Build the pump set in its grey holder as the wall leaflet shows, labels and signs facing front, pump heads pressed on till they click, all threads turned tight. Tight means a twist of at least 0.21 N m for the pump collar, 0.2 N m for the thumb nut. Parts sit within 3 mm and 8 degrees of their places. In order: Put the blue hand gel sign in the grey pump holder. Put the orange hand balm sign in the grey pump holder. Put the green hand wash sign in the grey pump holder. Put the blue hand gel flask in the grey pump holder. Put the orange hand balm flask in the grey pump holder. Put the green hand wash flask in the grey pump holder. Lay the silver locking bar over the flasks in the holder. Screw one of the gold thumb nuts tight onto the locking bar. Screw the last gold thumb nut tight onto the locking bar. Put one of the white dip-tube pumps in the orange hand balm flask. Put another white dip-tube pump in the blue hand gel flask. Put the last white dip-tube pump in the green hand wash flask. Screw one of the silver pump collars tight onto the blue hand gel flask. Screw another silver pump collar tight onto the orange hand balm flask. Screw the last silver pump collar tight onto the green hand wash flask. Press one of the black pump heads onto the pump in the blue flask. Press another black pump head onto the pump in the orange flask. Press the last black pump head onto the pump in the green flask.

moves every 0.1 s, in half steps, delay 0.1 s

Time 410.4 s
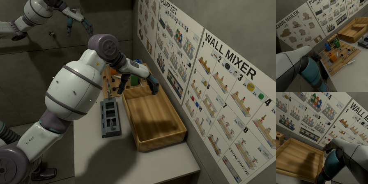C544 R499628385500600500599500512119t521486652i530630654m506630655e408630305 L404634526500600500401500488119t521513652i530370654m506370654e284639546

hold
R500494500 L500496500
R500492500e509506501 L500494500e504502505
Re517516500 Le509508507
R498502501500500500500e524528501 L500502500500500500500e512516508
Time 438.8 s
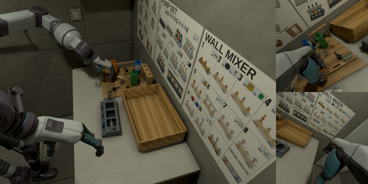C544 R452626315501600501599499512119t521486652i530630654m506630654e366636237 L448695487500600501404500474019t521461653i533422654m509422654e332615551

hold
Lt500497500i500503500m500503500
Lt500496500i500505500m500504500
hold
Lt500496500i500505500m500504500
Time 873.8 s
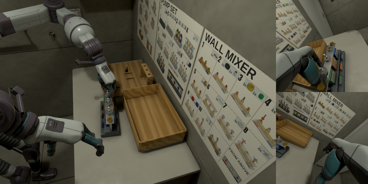C544 R452626315501600501599499512119t521486652i530630654m506630654e366637237 L461670422500600500432500573015t522467653i523419655m509444579e372599531

L495498498501438502500t501499499i500498500m500501501e496564500
L497502499503424501500t501499499i500498500m500500501e504588488
L501504502503412501500t501501500i500498500e517588474
L501506502503402501500t500503500i499497500
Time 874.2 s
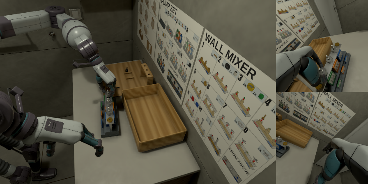C544 R452626315501600501599499512119t521486652i530630654m506630654e366636237 L460669421499600500410499544016t522467653i523416655m509445580e372610530

L500506500504392500500t500503500i499497500
L502500499506384500500t499498501i500504500m499501513
L499500498506382500500t500496501i501506500e578524404
L499502498506388500500i501506500
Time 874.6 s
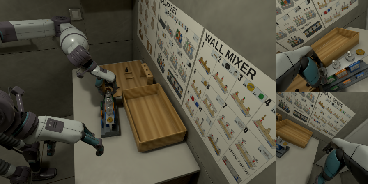C544 R452626315501600501599499512119t521486652i530630654m506630654e366637237 L460669422499600498407498463018t521469653i523416655m509446586e385621515

L500500500507406501500t500494500i500501500e562512413
L498502501507422501500t500496499i500505499e557460432
L498500501507432501500t501493498i501509498m500500498e554402448
L497496503504482500500t501490497i502515496m501501496e525396488
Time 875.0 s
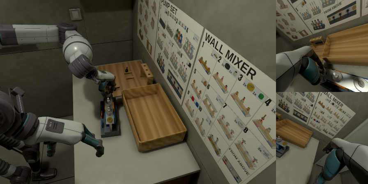C544 R452626315501600501599499512119t521486652i530630654m506630654e366636237 L460669421500600498447499415014t521465654i523417655m508446593e396615502

L497498503503552501500t501489497e482428542
L498498505500598500500m500500496
L498496505497614499500t500489497m500500496e430472595
L498496505497616499500m500500496
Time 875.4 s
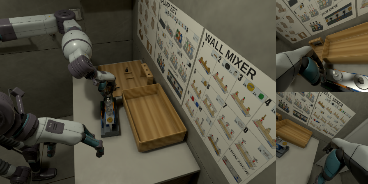C544 R452626314501600501599499512119t521486652i530630654m506630654e366637237 L460669421499600501420500440012t522465653i523419655m509446588e389604513

L499496503497614497500m500500496e420486590
L501496502495604498500
L501494504495592498500m500500496e444476555
L501494504495582498500
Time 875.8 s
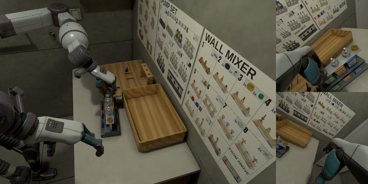C544 R452626315501600501599499512119t521486652i530630654m506630654e366637237 L460669421499600502400499505012t522465653i523419655m509446583e379601525

L503494501495576498500e470480527
L503494501495570498500m500499498
L505492502496568500500
L505492502496550500500t499492498i501508498
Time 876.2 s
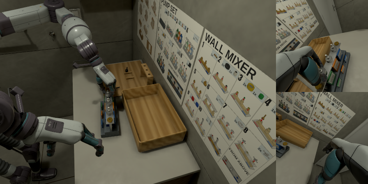C544 R452626315501600501599499512119t521486652i530630654m506630654e366636237 L460670422500600501421499561013t522465653i523419655m509446580e372597530

L504494500497504499500t500498500i500502500m500501501e495526504
L503496501500460500500t499500500i500499500e493552505
L501498502500436500500i500498500e496572500
L501500502502422499500t500500499e503590486
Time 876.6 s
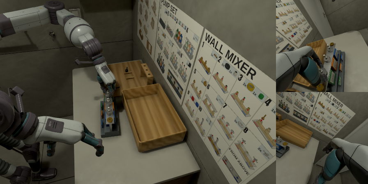C544 R452626315501600501599499512119t521486652i530630654m506630654e366637237 L460669422499600500422499563015t522468654i523419655m509446580e372602531

L501502502502412499500i500499500e519584471
L500502500504402500500t500503500i499496500
L500502500504392500500t501504500
L501498497506386500500t500497500i500505499m500499512
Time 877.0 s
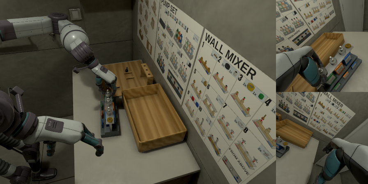C544 R452626315501600501599499512119t521486652i530630654m506630654e366637237 L460669422499600499400499508017t522468653i523416655m509447580e375617526

L499500498506384500500t500491498i501511498m500499509e577524402
L499502498507392501500t499499500i500501500m500499510
L499500498507410501500t499500500i500499500e559506416
L499502496505426502500t501496499i501504499m500500501e556450436
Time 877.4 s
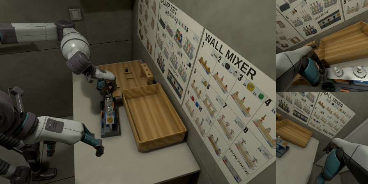C544 R452626315501600501599499512119t521486652i530630654m506630654e366636237 L460669422500600498425498434015t521467653i523418655m509446590e388623510

L499496498504440500500t501491498i501510498m500500496e550398454
L499496503504498500500t501489498i501512497e516402498
L499496503503566501500m500500496e475434551
L497496503500606500500m500500496
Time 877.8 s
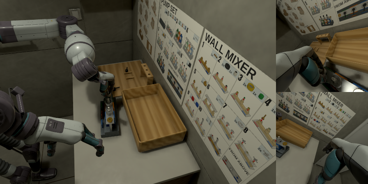C544 R453626314501600501599499512119t521486652i530630654m506630654e366636237 L461669421501600499451500413013t521466652i523418654m509446589e396609502

L497498503497616499500m500500496e430474595
L500496504497614499500m500500496
L501496502495612498500m500500496e422486585
L501496502495602498500
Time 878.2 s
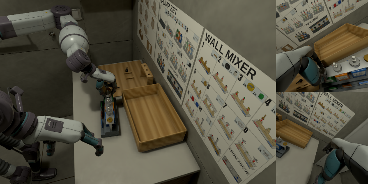C544 R452626315501600501599499512119t521486652i530630654m506630654e366637237 L460670422499600502402499481013t523466653i523418654m509446584e381602522

L501494502495590498500t499490498m500500497e447476551
L501494502495582498500
L503494501495576498500m500499498e473480524
L503496501495572498500
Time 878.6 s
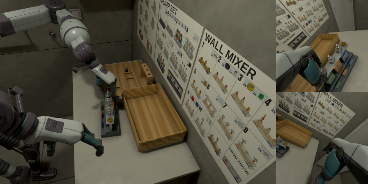C544 R452626315501600501599499512119t521486652i530630654m506630654e366637237 L460670422499600502409499542013t522465653i523418654m509446580e373598530

L504494500495568498500
L504494500495542498500t500495499i501506499
L504494500497494499500t500499500i500501500e495532504
L503496501500454500500t499500500i500499500e494558502
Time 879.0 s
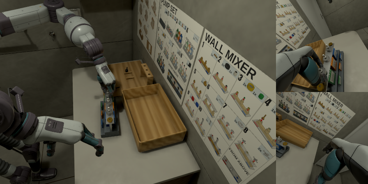C544 R452626315501600501599499512119t521486652i530630654m506630654e366637237 L460670422500600500430500571015t523467653i523419654m509445579e372599531

L501500502503434501500i500498500e497580497
L501500502502420499500t500500499e506592483
L500502500502410499500t501501500i500499500e521580468
L500504500504400499500t501502500i500498500
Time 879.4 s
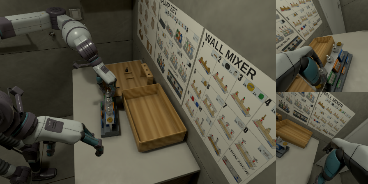C544 R452626315501600501599499512119t521486652i530630654m506630654e366636237 L460669422499600500407499537016t522467653i523416654m509445579e372612530

L502500499506392500500t500501500i499498500m500501504
L499500498506386500500t499496500m499501514e576522416
L499500496506384500500t499495500
L499500498506396500500i500499500
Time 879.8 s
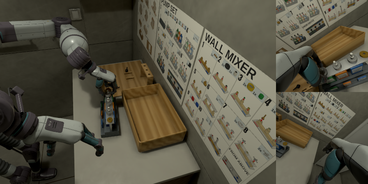C544 R452626315501600501599499512119t521486652i530630654m506630654e366637237 L460669422500600498411499455016t522467653i522414655m509446588e386622513

L501500497505414502500t500500499e558498420
L501500497505428502500t501496499i501505499m500500499e555432439
L500496500505440502500t501492498i501509498m500501496e550396452
L500496500505462502500t501489498i501512498e529426469
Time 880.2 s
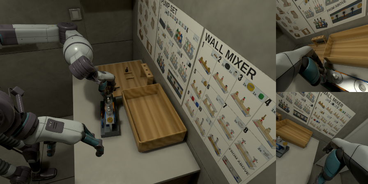C544 R452626315501600501599499512119t521486652i530630654m506630654e366636237 L460670421501600498452499412014t521465653i523415654m508446592e397613501

Li501510498m500500496
Lm501500496
Lt502490498i501510498m501500496
L499498503500500500500m500500496
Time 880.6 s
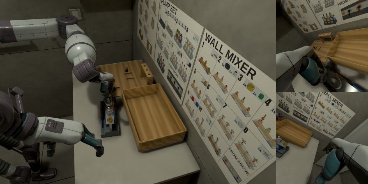C544 R452626315501600501599499512119t521486652i530630654m506630654e366636237 L460669421500600500462500408012t520464653i523416654m508446587e398610499

Lt502489497m500500496
L500498500500528500500
L500498500500572500500m500500496e467470558
L497496503497604499500
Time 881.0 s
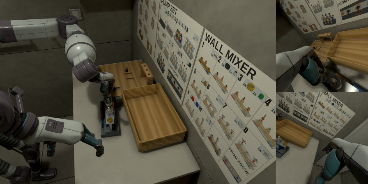C544 R452626314501600501599499512119t521486652i530630654m506630654e366636237 L460670421500600500450500413012t521464653i523416654m509446582e395607504

L498494505497616499500e431468601
L500496504495616498500m500498499
L501496502495614498500e420482590
L501494502495606498500
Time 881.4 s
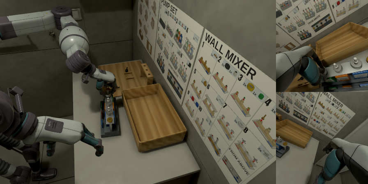C544 R452626315501600501599499512119t521486652i530630654m506630654e366637237 L460670422499600501406500466012t522464653i523416654m509446580e385603518

L502492499495594498500e444474555
L502494499493584499500e458474541
L504492499493576499500
L504494499495570498500
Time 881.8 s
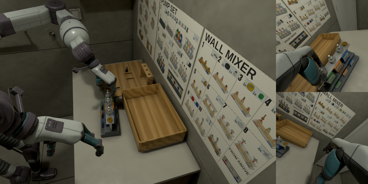C544 R452626315501600501599499512119t521486652i530630654m506630654e366637237 L460670422499600502408499539013t522464653i523416655m509444579e373598530

L504494499496568500500e492492507
L504492499496556500500t500492498i501507498m500500499
L502492499497510499500t500498500i500502500m500500499e493524505
L499494498498462501500t499500500i500499500m500500501e491552506
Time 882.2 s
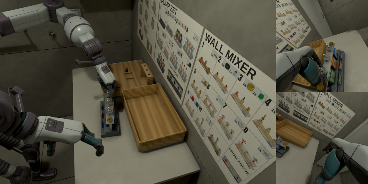C544 R452626315501600501599499512119t521486652i530630654m506630654e366637237 L460670422500600501430499572014t522464653i523417654m509444579e372597531

L499496498500436500500t500500499m500500501e496570500
L499500498500424500500i500499500e504586488
L500500500502412499500t501501500i500499500e517584472
L500504500503402501500t501502500i500498500
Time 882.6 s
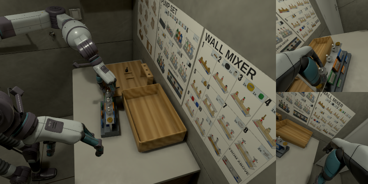C544 R452626315501600501599499512119t521486652i530630654m506630654e366636237 L460669422499600499406499535016t521466652i523415655m509444580e372615529

L501502497504394500500i500498500
L501500497506386500500t500499500i500503500m500501513
L499500496506384500500t499497501i500504500e580524405
L499502496506390500500i500505500
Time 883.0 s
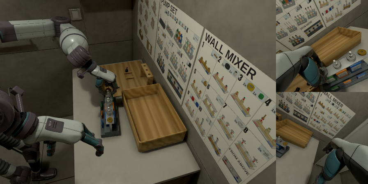C544 R452626315501600501599499512119t521486652i530630654m506630654e366636237 L460669422499600498408499460017t522467653i523415655m509446586e385622515

L501500497506408500500t500501500i500501500e563510414
L500498496505426502500t502497499i501504499e556452435
L499498498505438502500t502492498i501508498m500500496e551398449
L500496500504490500500t501489497i501511497e520396492
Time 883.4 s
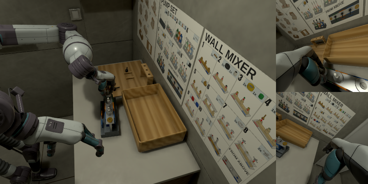C544 R452626315501600501599499512119t521486652i530630654m506630654e367637237 L460670422500600498444499417016t521467653i523417655m509446592e393621504

L500496500502558499500
L499496503500602500500t501490498i502511498m500500496e447456584
L498496505498616501500m500500496
L499496503496616500500m500500496e424476595
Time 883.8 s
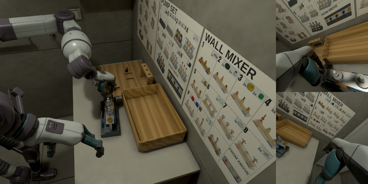C544 R452626315501600501599499512119t521486652i530630654m506630654e366636237 L460669422500600501418500442013t522465653i523418655m509445587e388604514

L500498500495612498500m500500496
L502496499495604498500e430488571
L502494499495592498500m500500496e446476552
L500494500493582499500
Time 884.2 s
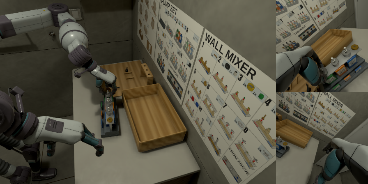C544 R452626315501600501599499512119t521486652i530630654m506630654e366637237 L460670422499600502400499506013t522465653i523418655m509445583e378602525

L500496500494576500500e472482526
L502494499496570500500m500499498
L504494499496568500500
L502494499496548500500t500494498i501506498m500500499
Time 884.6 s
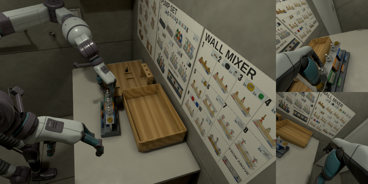C544 R452626315501600501599499512119t521486652i530630654m506630654e366637237 L460670422500600502422499562014t522465653i523418655m509445579e372598531

L502494499497498499500t500499500i500501500m500501501e493528505
L499496498498454501500t500501500i500499500e493552503
L497498499500434500500e497572497
L497500499502422499500t501500500i500499500e507590484
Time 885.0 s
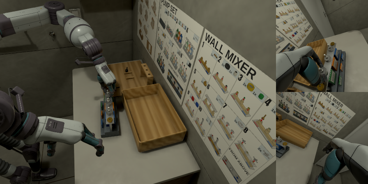C544 R452626315501600501599499512119t521486652i530630654m506630654e366636237 L460669422499600500421499562016t521467653i523417655m509445579e371603531

L500504500502410499500t501501500i500499500e522582469
L500504500503400501500t500503500i499497500
L501500497504392500500i499497500
L499500496504386500500t499496500i500505500m499500513
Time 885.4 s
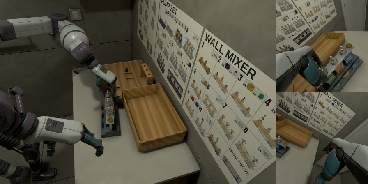C544 R452626315501600501599499512119t521486652i530630654m506630654e366637237 L460669422499600499400499496019t522469653i523414655m509445580e378619523

L499500496506384500500e579524401
L499502498507394501500i501507500
L500500496507412501500t501498499e560500418
L499502496505426502500t502493499i501508498m500500499e554444437
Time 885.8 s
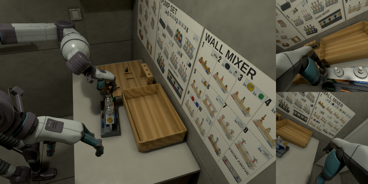C544 R452626315501600501599499512119t521486652i530630654m506630654e366636237 L460669422500600498426499433015t520467654i523417656m508446592e389623509

L499498498504444500500t502489497i501511496m501500496e549396456
L500498500504504500500t502488497i501512496e514404503
L500498500503570501500t503487497i502513497m500500496e472436554
L499496503500608500500m500500496
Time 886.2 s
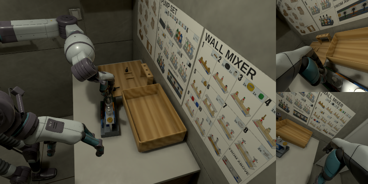C544 R452626314501600501599499512119t521486652i530630654m506630654e366636237 L460670422500600500444500417013t521465653i523418655m509446589e394606506

L497498503497616499500m500500496e427474598
L499498503496616500500m500500496
L500496500496612500500e424484584
L502496499495600498500t500488497m500500496e434484567
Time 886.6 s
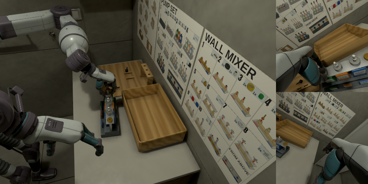C544 R452626315501600501599499512119t521486652i530630654m506630654e366637237 L460670422499600502401499483013t523465653i523418655m509445584e380602523

L502496499495588498500e450474548
L502496499493582499500m500500496
L502494499494576500500e473484524
L500496500496570500500
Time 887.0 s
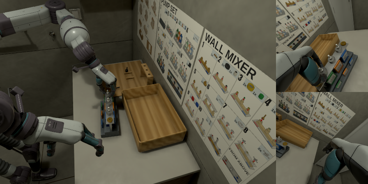C544 R452626315501600501599499512119t521486652i530630654m506630654e366636237 L460670422500600502410499544013t522465653i523418655m509445580e373598530

L502494499496566500500m500499499
L501494497496538500500t500494499i501507498m500499500
L501496497497488499500t500501500i500501500m500500501e493532505
L497496499500450500500i500499500m500501501e493560503
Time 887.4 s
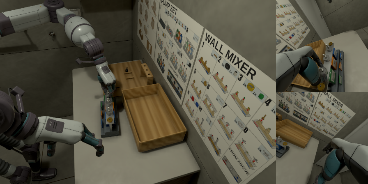C544 R452626315501600501599499512119t521486652i530630654m506630654e366636237 L460670422500600501430499571014t522466653i523418655m509445579e372600531

L498500501501432502500e499580496
L500500500500420500500t501500500i500499500e508592482
L500504500502408499500t501501500i500499500
L500502500504398500500t500504500i499495500
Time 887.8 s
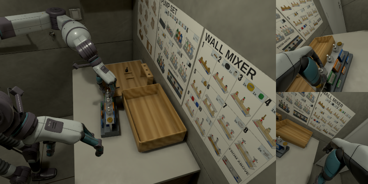C544 R452626315501600501599499512119t521486652i530630654m506630654e366636237 L460669422499600499404500528016t522467653i523416656m509446580e373616528

L499500498504390500500t499499500i499502499m500500512
L499502496504384500500t499495500i500504499m500500513
L501500497506384500500i500503499
L501502497507398501500t500499500e569528403
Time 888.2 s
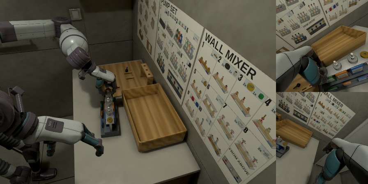C544 R452626315501600501599499512119t521486652i530630654m506630654e366636237 L460669422500600497412499453015t521467653i523416655m509446591e386623513

L499500496507416501500t501497499i500505499e559490422
L499500498505428502500t502493498i501510498m500500497e556428441
L499498498505440502500t502488497i502513497m500501496e549400455
L500498500505464502500e529430471
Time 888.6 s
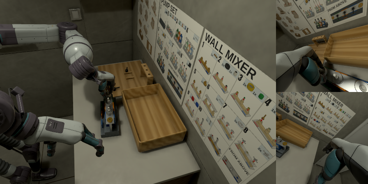C544 R452626315501600501599499512119t521486652i530630654m506630654e366636237 L460670422501600498453499412014t520466653i523417655m509446591e397613501

Lm500500496
L500498500501498502500m500500496
Lt502489498m500500496
L500498500500514500500m500500496
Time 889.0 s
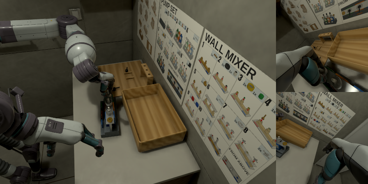C544 R452626315501600501599499512119t521486652i530630654m506630654e366637237 L460669422500600500462500408013t521466653i523418655m509446586e398610499

L500498500500554500500e476476542
L500498500499592498500t502489497m500500496
L500498500497612499500e437466594
L498500501496616500500
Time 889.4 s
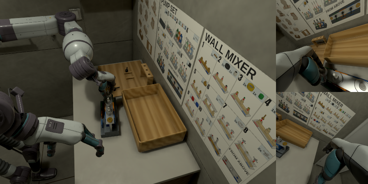C544 R452626314501600501599499512119t521486652i530630654m506630654e366636237 L460670422500600501426500433013t522465653i523418654m509446581e391605511

L500498500495614498500m500499498e421482594
L502498499495610498500
L502496499495598498500e437480564
L502496499493588499500e452474547
